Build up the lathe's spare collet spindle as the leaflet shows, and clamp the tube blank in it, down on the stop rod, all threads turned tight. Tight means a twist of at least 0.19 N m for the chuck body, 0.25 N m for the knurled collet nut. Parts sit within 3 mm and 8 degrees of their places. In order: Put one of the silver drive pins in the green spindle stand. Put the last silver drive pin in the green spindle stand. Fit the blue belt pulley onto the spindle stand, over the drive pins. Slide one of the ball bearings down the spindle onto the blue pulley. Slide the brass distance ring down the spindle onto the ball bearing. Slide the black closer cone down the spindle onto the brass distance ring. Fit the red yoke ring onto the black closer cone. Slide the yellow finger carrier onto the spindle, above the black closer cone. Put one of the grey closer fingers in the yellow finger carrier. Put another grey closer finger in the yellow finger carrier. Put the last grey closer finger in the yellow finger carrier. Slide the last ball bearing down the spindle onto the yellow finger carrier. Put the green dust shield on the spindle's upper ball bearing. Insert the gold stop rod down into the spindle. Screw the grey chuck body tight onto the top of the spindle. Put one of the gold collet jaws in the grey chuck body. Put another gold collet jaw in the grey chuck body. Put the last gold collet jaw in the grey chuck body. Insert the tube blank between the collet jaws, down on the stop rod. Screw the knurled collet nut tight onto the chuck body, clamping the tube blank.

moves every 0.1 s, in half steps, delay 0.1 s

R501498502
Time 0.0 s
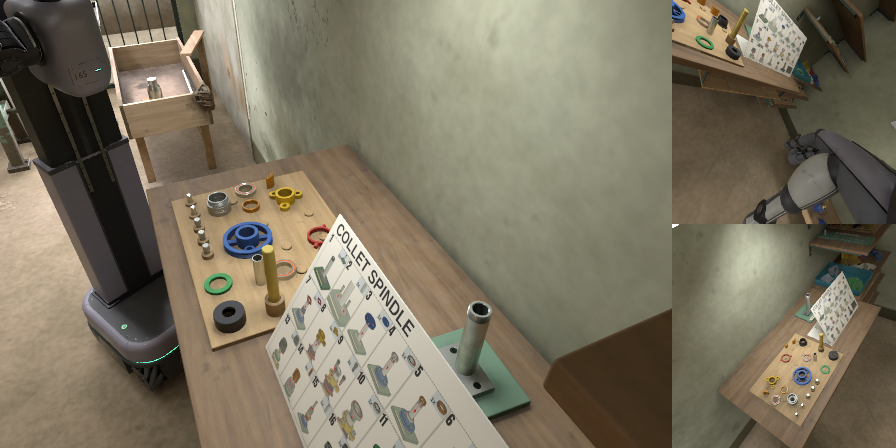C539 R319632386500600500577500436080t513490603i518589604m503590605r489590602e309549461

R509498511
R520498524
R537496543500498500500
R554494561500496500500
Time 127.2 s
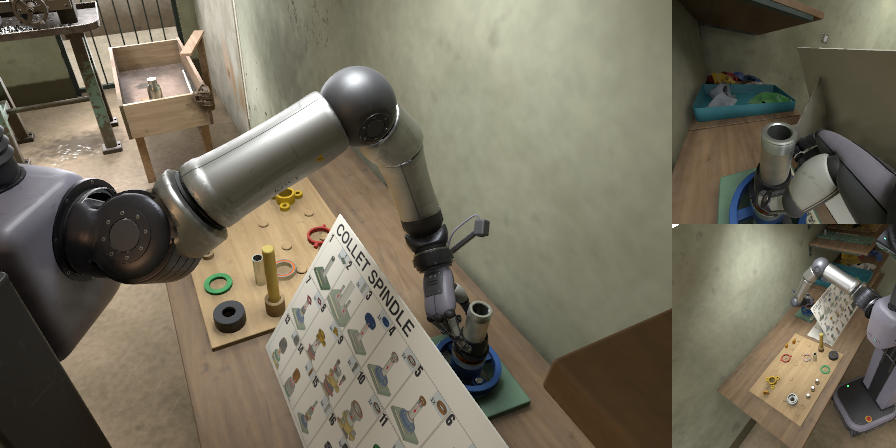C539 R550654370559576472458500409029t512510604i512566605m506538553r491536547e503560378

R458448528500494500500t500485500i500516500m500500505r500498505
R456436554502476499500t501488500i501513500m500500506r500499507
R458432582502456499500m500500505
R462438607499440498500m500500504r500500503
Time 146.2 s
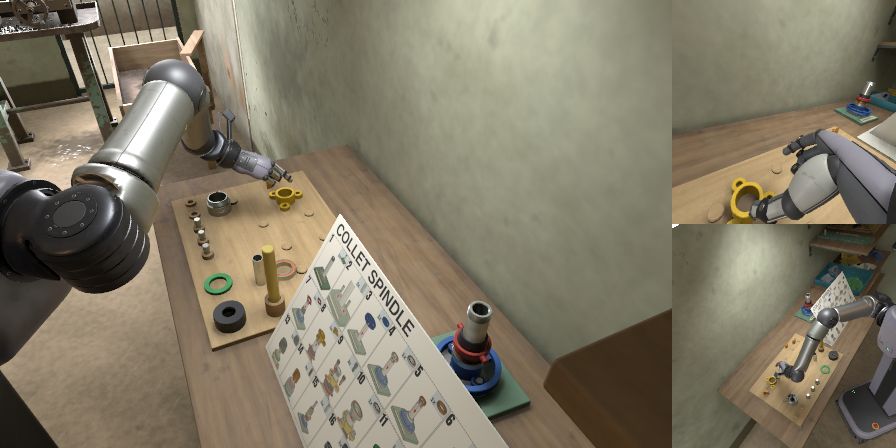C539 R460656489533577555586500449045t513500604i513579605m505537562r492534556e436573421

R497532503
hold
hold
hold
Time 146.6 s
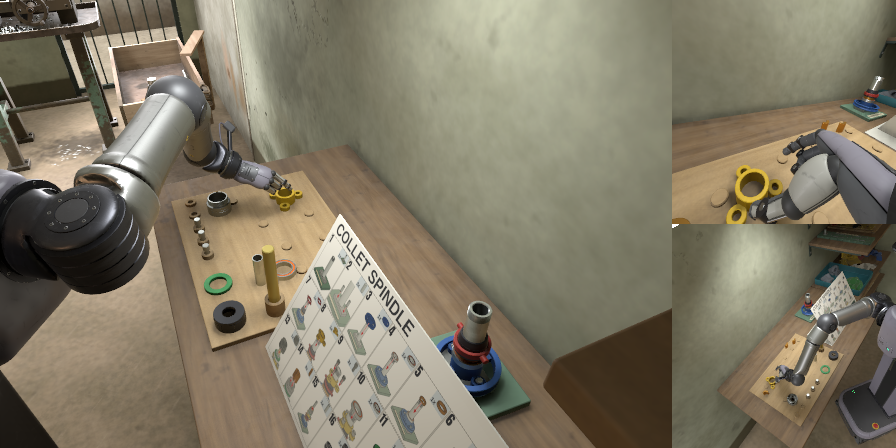C539 R460662490532577556587500450045t513500604i513579605m505537562r492534556e435580423

hold
R507506510
R515516524
R520530535
R521540537
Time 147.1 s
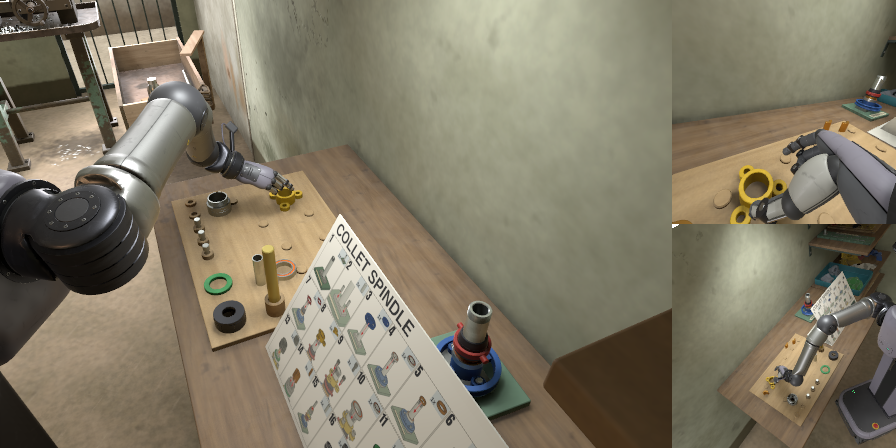C539 R461663492532577556587500450045t513500604i513579605m505537562r492534556e435582423

R515548524
R508548512
R502542504
R500532500
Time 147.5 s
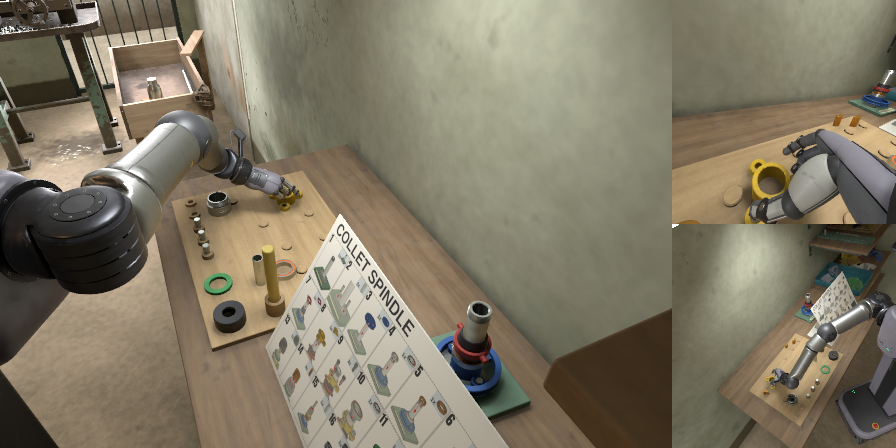C539 R464671496532577556587500450045t513500604i513579605m505537562r492534556e435595423

R499520498
hold
hold
hold
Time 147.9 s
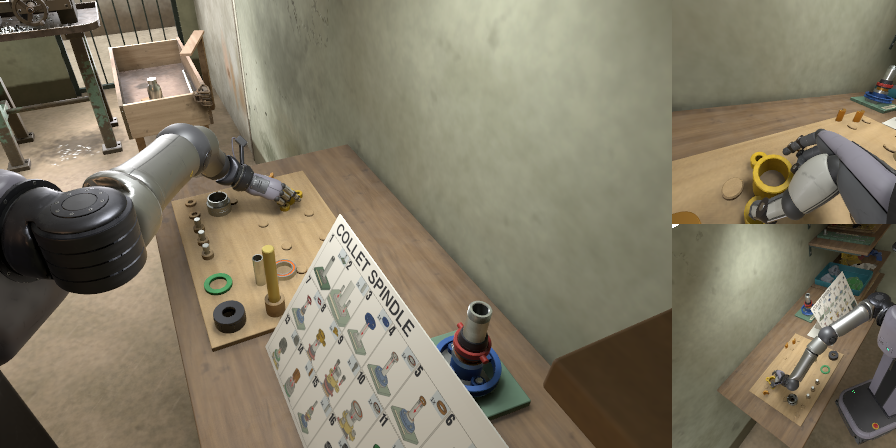C539 R464674497532577556587500450045t513500604i513579605m505537562r492534556e434600422

hold
Rt500506500i500495500
hold
Ri500495500
Rt500504500i500495500
Rt500504500i500495500
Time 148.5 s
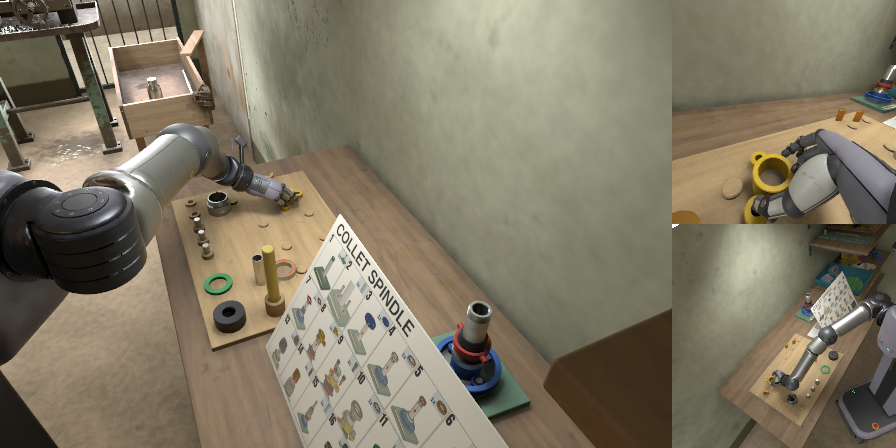C539 R464675497532576556587500450037t513506604i513574605m505537562r492534556e434600422

Rt500504500i500495500
Rt500504500i500495500
Rt500499500i500495500
Ri500495500
